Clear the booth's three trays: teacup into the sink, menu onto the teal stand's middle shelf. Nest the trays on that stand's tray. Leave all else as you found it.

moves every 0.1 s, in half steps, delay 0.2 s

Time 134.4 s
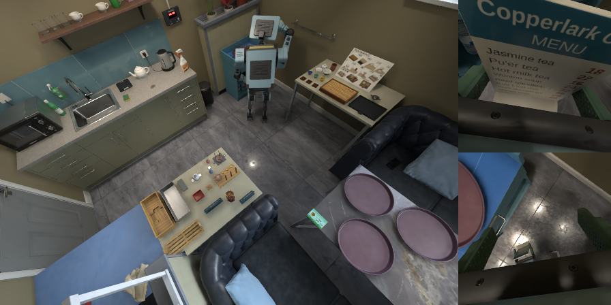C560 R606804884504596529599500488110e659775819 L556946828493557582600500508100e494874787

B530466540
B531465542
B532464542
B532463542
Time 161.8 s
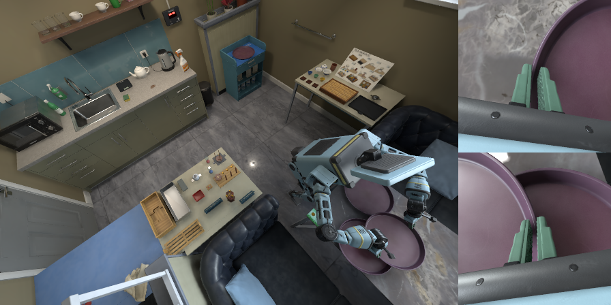C560 R715845237532581451414502448008e621796270 L790847281528581448413498450010e808800379

R392496481 L408498484e447496445
R392496481497504503500 L408500484e446496449
R400506482497504503500 L416508485e443500450
R410514483 L426514487e445504457
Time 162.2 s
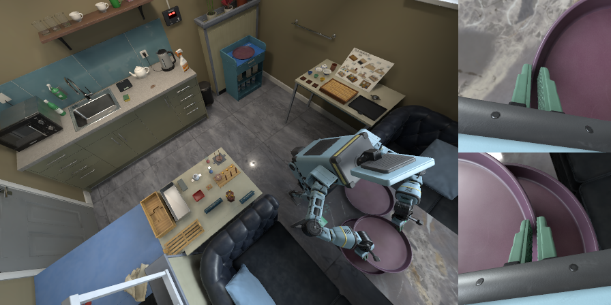C560 R693845233531581451414502449008e601796278 L768847277527581448413498451010e798799368

R434516487 L451518493
R461514490 L475516498
R479510495 L494512500
L504504501
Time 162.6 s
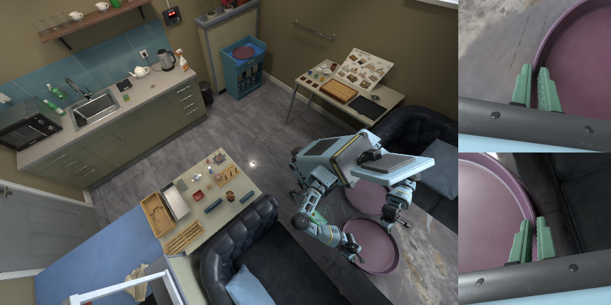C560 R676848231531581450414503450008e588798287 L751850273527581448413498452010e788801360

hold
L509498503502498494500
hold
L509500503
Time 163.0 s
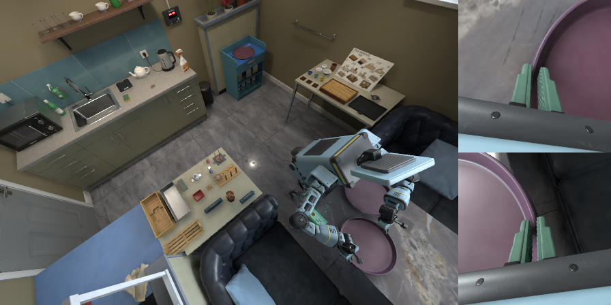C560 R674849230531581450413502450008e586798288 L749851273527581448412498452010e787802359

R496500494 L510502501
R496502492 L511504500
R495502490 L509506499
R494504492 L509506499
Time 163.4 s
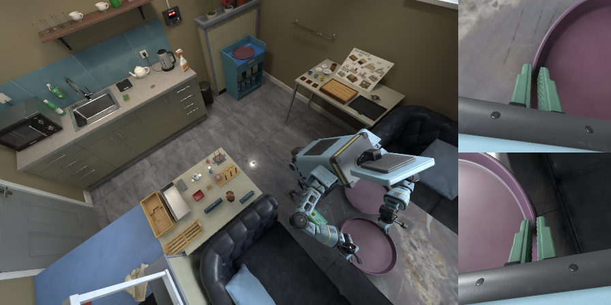C560 R674850230531581450413502450008e587798288 L750851273527581447412498452010e787802359

R494506494 L508508501
R495508496 L510508501
R495508496 L509510503
R495508496 L509510503
